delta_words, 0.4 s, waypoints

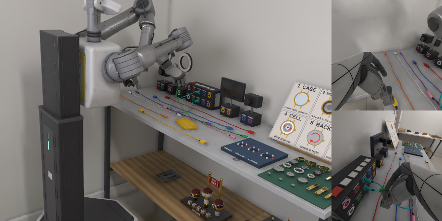R 135 537 2048, 36 89 27, 60 0 -80, 0, tips 18 41 122, 19 61 123, 7 48 67, -11 46 60. L -131 510 1880, 46 81 36, 62 0 -78, 17, tips 16 -27 122, 18 -74 123, 7 -47 80, -11 -44 71. Base. Camera 655, 2 32 95, 100 -6 0

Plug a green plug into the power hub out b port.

R right 17 down 67 away 12 tipaway 0 open 1t507535478i507470477m500500500r500501499 L right 0 close 1t500501500m500500500r500500500 B500500500
